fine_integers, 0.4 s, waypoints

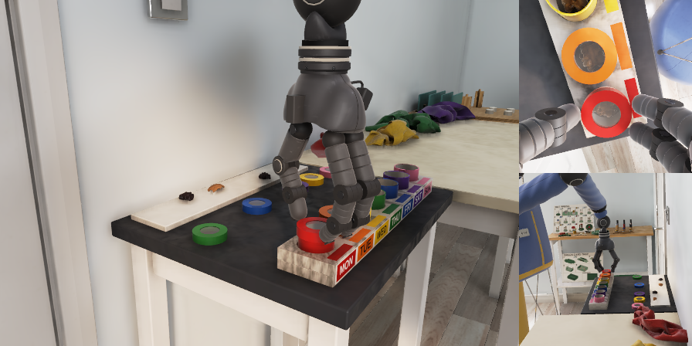R 508 193 72, 0 0 -100, -100 -5 0, 49, tips 0 -36 176, 15 35 178, -15 35 178. Camera 122 525 274, 81 -51 -28, -53 -85 1
50773,19260,7183,22772,-21597,25,4923,0,-3629,17619,1517,3544,17823,-1517,3544,17831

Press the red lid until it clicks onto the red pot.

50903,19309,8580,22807,-21629,48,2438,0,-2360,17642,1517,2237,17824,-1517,2132,17832
